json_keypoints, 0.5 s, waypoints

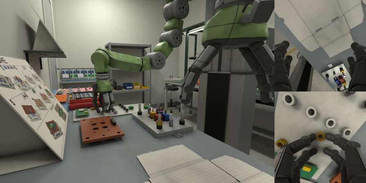R 538 -138 23, 0 0 -100, -50 87 0, 17, tips 18 -15 146, 18 17 147, -18 14 146, -18 -15 146. L 404 398 174, 0 0 -100, 83 -56 0, 126, tips 18 74 147, 18 -74 147, -18 -74 147, -18 74 147. Base. Camera 661 585 228, -38 -91 -16, -92 39 -1
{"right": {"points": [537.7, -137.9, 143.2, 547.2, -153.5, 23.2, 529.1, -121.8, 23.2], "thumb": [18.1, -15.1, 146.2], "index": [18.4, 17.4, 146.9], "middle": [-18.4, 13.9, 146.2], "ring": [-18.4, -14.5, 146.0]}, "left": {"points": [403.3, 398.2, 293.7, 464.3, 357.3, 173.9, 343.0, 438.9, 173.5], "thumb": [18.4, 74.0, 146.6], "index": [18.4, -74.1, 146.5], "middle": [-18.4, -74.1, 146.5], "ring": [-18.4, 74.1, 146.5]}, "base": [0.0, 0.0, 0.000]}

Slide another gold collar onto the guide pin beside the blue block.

{"right": {"points": [534.9, -134.2, 163.0, 540.5, -142.6, 43.0, 530.6, -125.3, 42.9], "thumb": [18.1, -3.5, 142.0], "index": [18.4, 0.3, 140.2], "middle": [-18.4, -0.1, 140.6], "ring": [-18.4, -0.2, 140.5]}, "left": {"points": [403.5, 398.1, 293.7, 464.4, 357.2, 173.9, 343.2, 438.7, 173.5]}}
